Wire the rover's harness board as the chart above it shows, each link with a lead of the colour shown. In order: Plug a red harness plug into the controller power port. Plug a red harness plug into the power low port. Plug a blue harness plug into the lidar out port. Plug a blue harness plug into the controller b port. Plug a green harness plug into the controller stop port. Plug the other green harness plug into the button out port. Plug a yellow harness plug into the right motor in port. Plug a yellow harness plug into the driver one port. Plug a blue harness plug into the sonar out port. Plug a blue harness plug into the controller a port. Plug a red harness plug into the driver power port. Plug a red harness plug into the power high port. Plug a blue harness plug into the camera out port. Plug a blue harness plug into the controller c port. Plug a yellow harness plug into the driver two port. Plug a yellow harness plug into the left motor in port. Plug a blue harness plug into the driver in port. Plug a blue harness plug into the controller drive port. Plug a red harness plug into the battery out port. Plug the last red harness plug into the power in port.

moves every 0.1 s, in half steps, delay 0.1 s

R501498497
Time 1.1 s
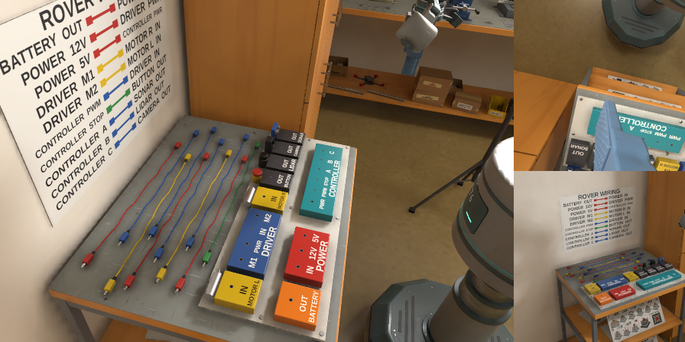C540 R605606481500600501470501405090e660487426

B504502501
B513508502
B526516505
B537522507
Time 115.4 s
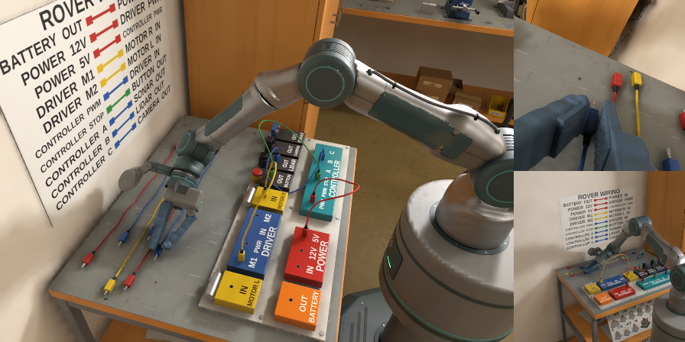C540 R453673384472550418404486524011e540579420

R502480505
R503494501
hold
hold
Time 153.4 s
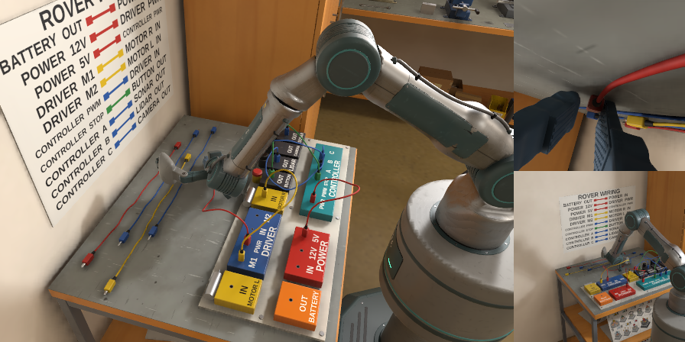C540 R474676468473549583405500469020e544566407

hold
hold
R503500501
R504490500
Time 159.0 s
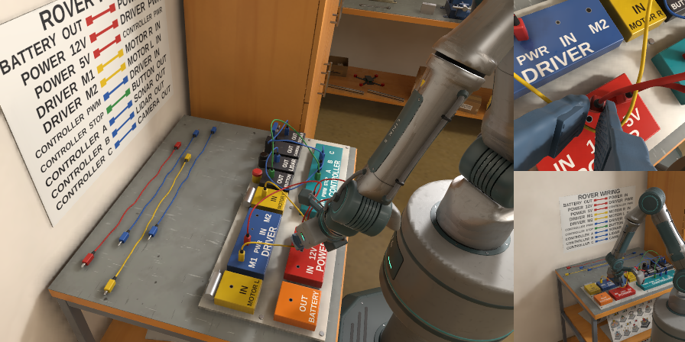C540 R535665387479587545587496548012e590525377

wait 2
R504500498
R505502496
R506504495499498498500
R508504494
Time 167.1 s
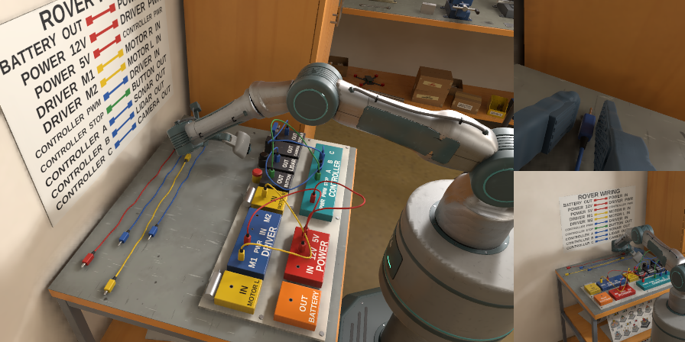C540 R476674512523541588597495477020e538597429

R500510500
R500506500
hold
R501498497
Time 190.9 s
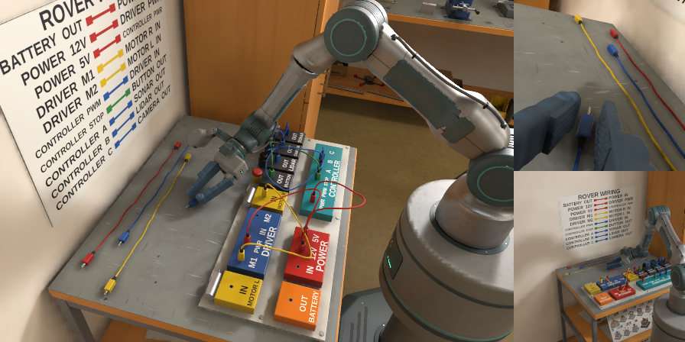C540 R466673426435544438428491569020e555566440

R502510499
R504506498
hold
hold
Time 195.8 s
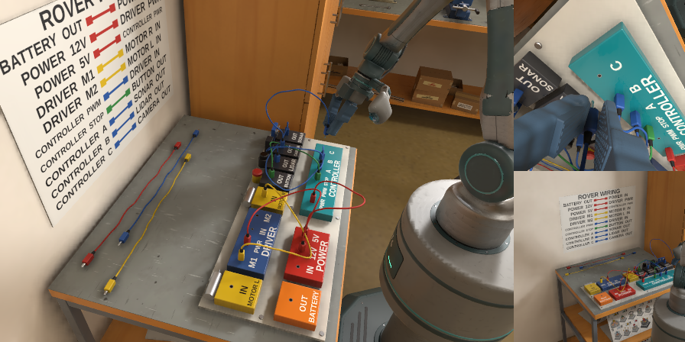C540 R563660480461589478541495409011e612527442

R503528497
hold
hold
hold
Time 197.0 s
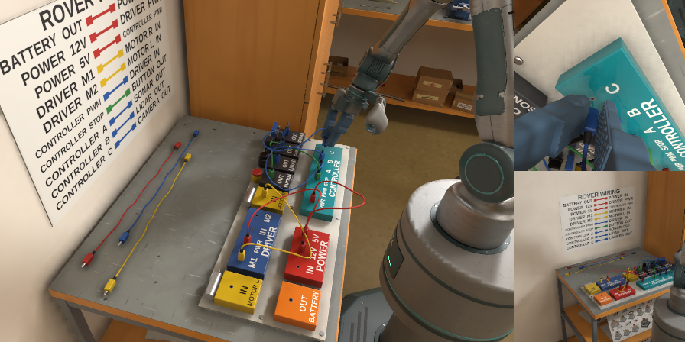C540 R563666480463590476542493409011e609530447

R501508497
R502508499
R501508497501500497500
R504508498505500487500
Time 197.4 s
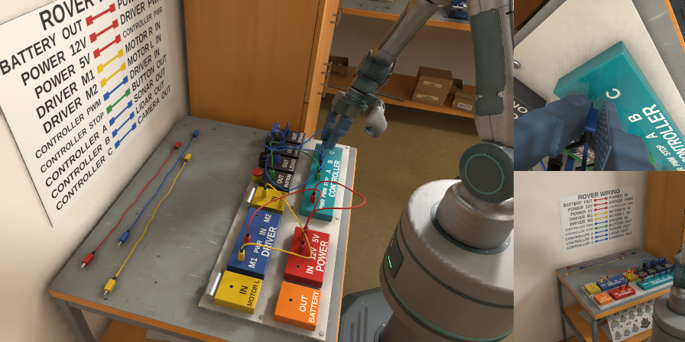C540 R563668480463590476541493409011e609531448

R505508498509498476500
R508506499513496470500
R508508499514498472500
R505510498509498481500
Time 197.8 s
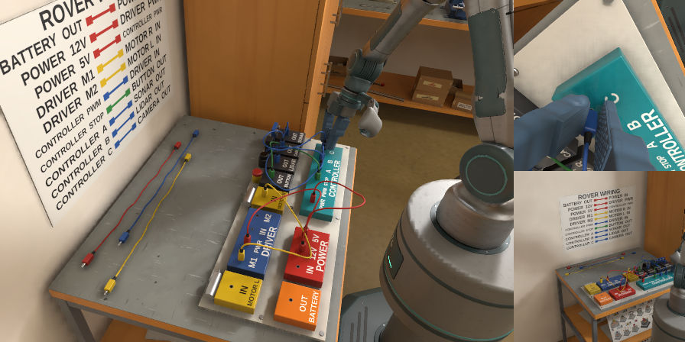C540 R563669480477596482542493409011e606530445

R503514497
R503516497
R503514497
hold
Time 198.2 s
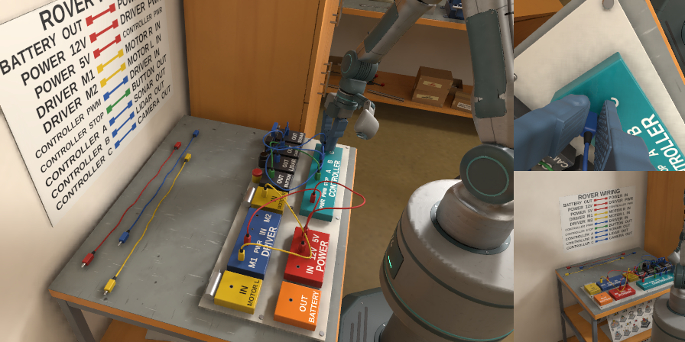C540 R564670480482597485542494409011e604530444

hold
R503506497
R503500497499502498510
R503498497499502498509
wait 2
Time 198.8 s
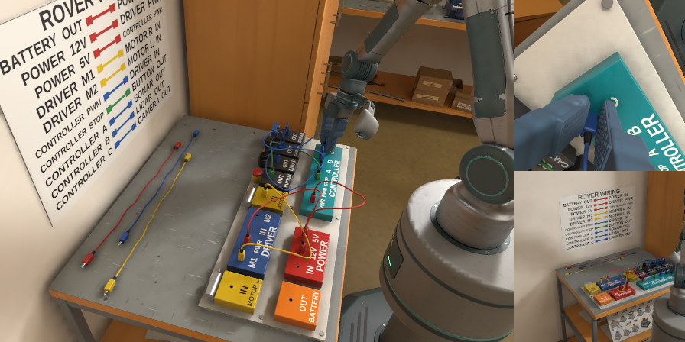C540 R564670480483597485541493409016e604530444

hold
R507488497
R513478499502500499506
R519460503505500502500
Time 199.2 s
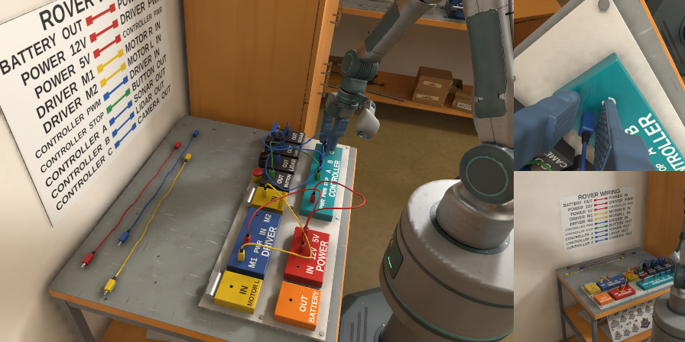C540 R565668480483597485541493409020e605528442

R518442507508500503500
R516414511514496502500
R506396513520488500500
R478394510520478496500
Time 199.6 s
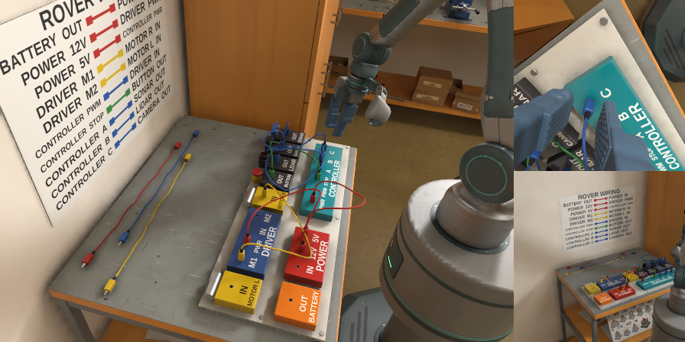C540 R568654482482598492543501410026e611523434

R444406507520468491500
R412438500517460484500
R396468492513456479500
R388492489513456475500
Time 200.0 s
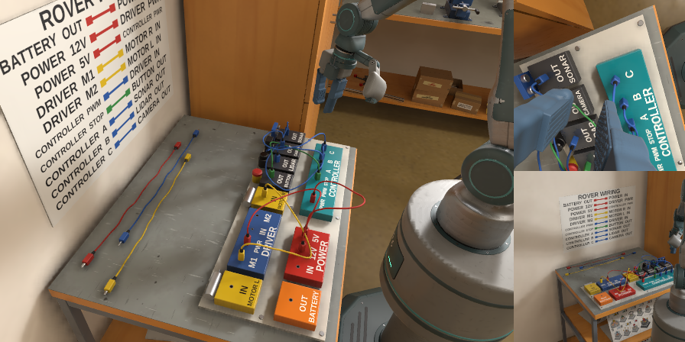C540 R555638483491600502564508424026e612519423

R388502489516460473500
R388506489520462471500
R390506488525464472500
R389508486529468472500
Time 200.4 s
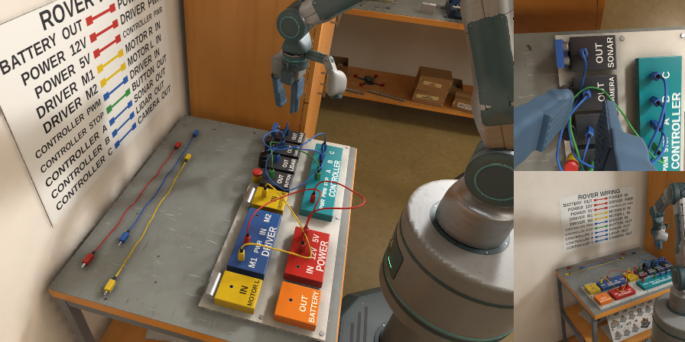C540 R530638482510598514585499447026e593526426

R387512487532470475500
R387514487536474477500
R388516484539478478500
R387518482543480483500
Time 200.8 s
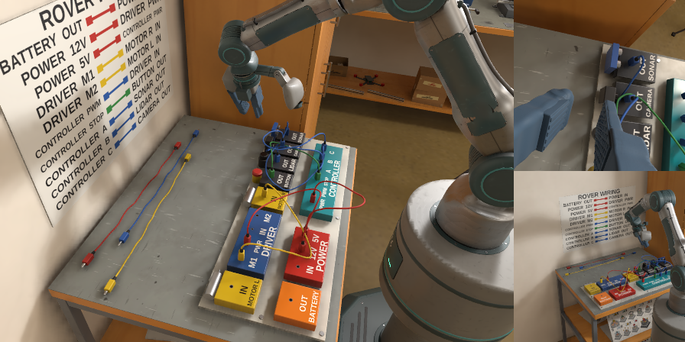C540 R502641479525586544593491465026e566543421

R387522482544480487500
R389526482544484491500
R391532481544486496500
R397546480541488499500
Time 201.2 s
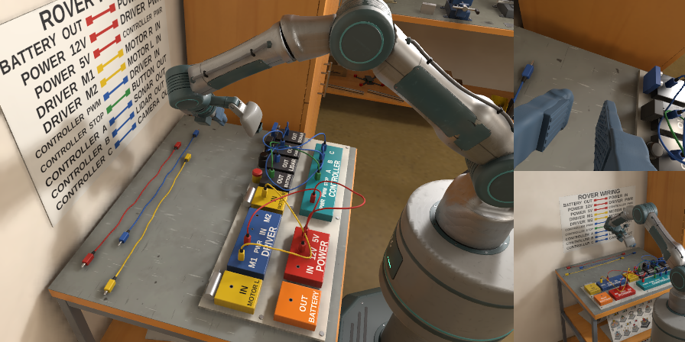C540 R478647475525566571596493473026e546564413

R407558482538490503500
R429572488534492502500
R451580493528494503500
R473572499516496502500
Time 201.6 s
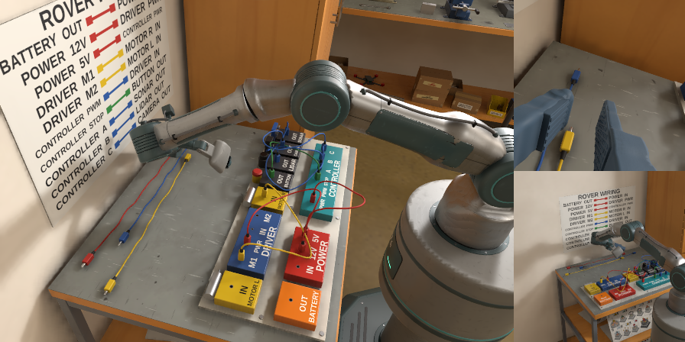C540 R462659472521548585597498477026e536586408

R491554500507498501500
R502528504503498501500
R503510503
hold
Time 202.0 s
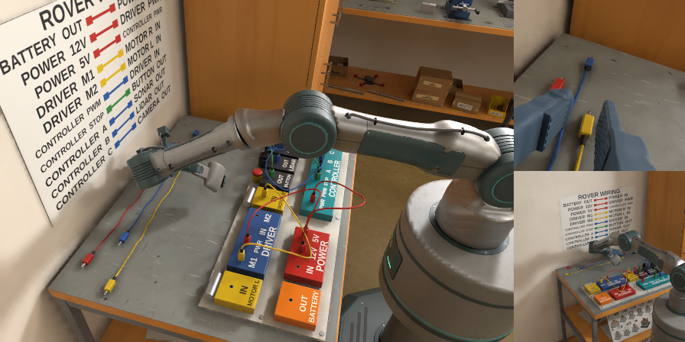C540 R459669472520544588598500478026e532600406

hold
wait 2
R504498505
hold
hold
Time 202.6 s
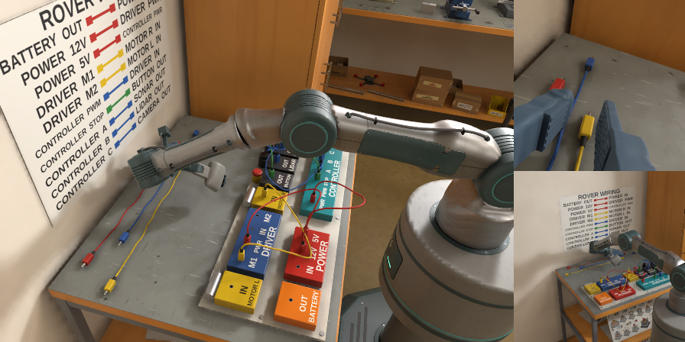C540 R459669472519544588598500478026e532600407

hold
R504504505500500500494
R507512510
R507516515
R505514511
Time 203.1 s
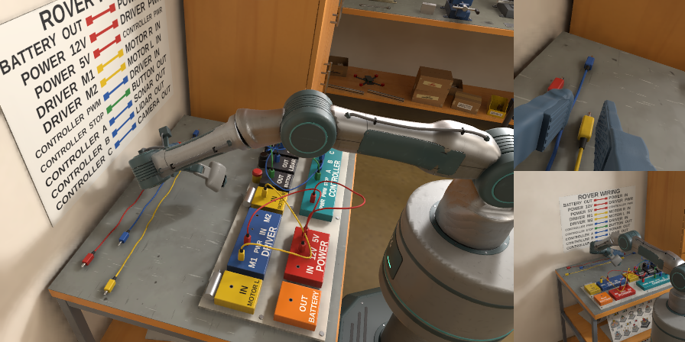C540 R460671474520544588598500478022e532602408

R505514506
R503512503
R503510501
R500506500
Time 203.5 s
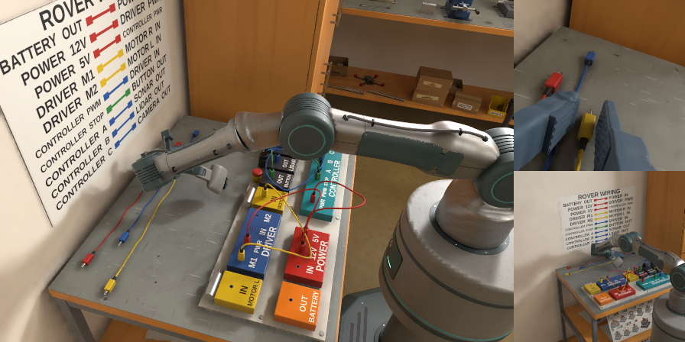C540 R460674475520544588598500478020e532604408

hold
hold
hold
R504498498500500500480
hold
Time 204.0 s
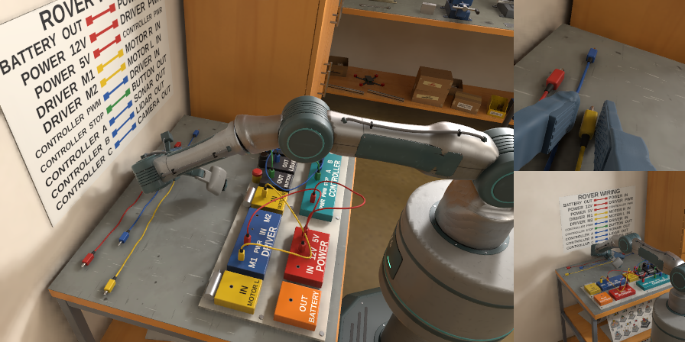C540 R460675475520544588598500478020e532605408

R503498501
hold
hold
hold
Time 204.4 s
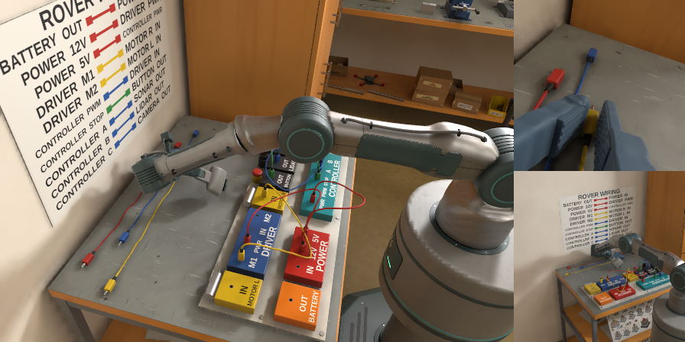C540 R460676475520544588598500478011e532605408

R504490498
R504476498
R502464495
R500458491
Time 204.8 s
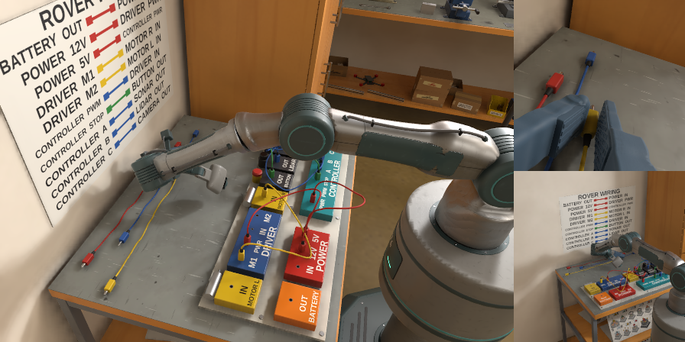C540 R460672475519544588598500478011e532602408

R500466489
R502480495
R502492499
hold
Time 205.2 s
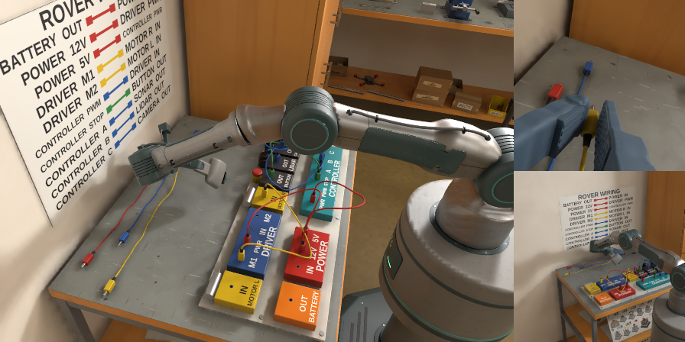C540 R460667473520544588598500478011e533599407

hold
R502474490496498500500
R505450478491498500500
R515428460481496496500
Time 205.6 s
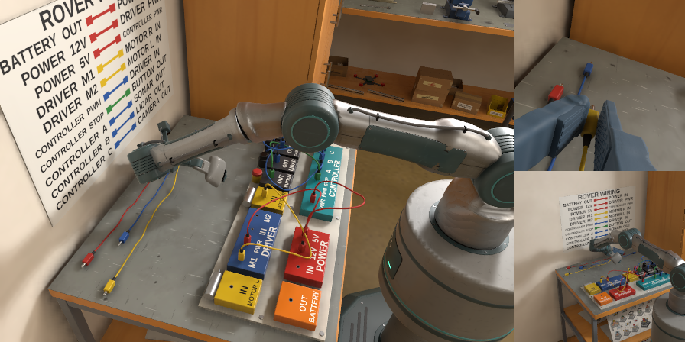C540 R460663471519546587598499479011e534593406

R527424448467494490500
R546426440458492488500
R561436436452492486500
R575448432449492483500
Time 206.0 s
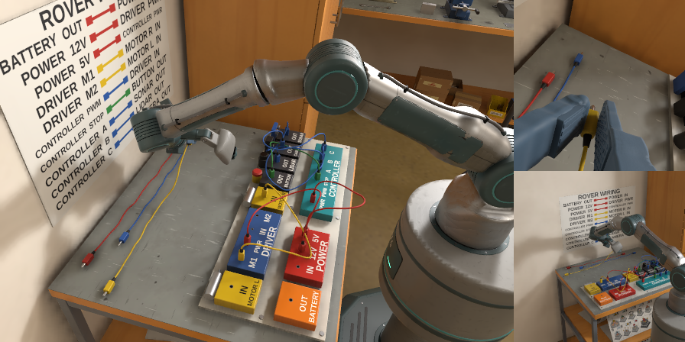C540 R466650461518563575598488486011e540574404

R581460431445490485500
R585466431442490488500
R587466430439490492500
R584466428439490496500
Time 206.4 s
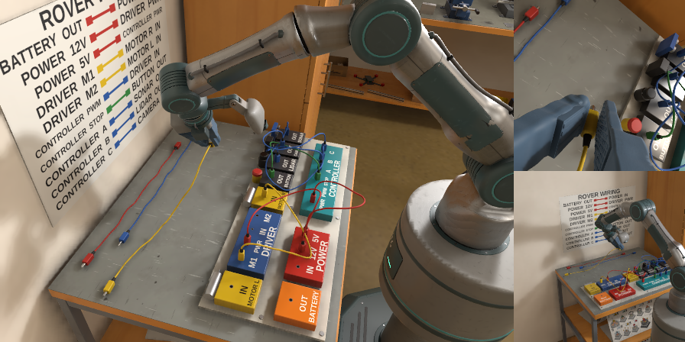C540 R485641444519588543597477504011e559545405

R580462423442490502500
R575458418444490507500
R570460416446490511500
R565488419445492509500
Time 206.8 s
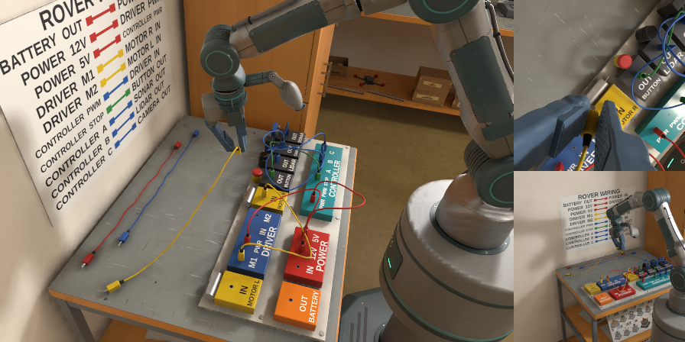C540 R499634429513598512597485519011e574533407

R558528424448496506500
R541572445452502500500
R524600465455506496500
R510610483461508496500
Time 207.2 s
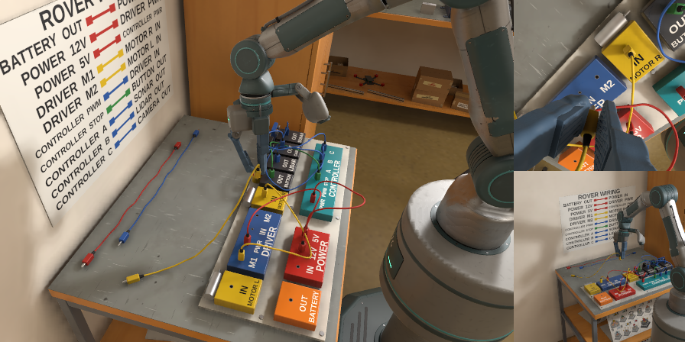C540 R510646414510596473597496524011e578530412

R505600491468510497500
R505578496481508496500
R504554498491506495500
R502526499
